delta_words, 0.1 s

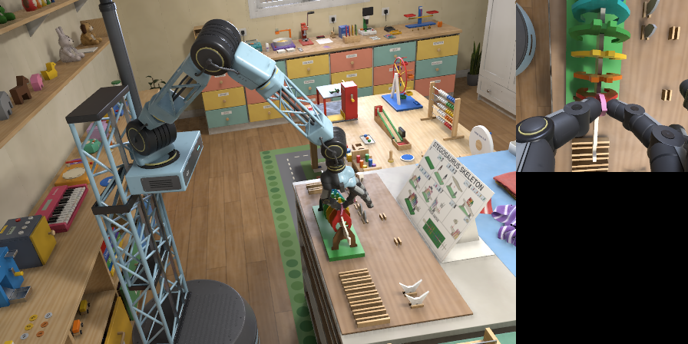R 189 866 1264, 9 97 21, 99 -11 7, 3, tips 0 -13 175, 30 96 176, 0 14 178, -30 95 176. Camera 1071, -6 48 87, 99 12 0

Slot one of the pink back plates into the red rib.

R down 1 open 5t500496500i500500500m500502499r500500500
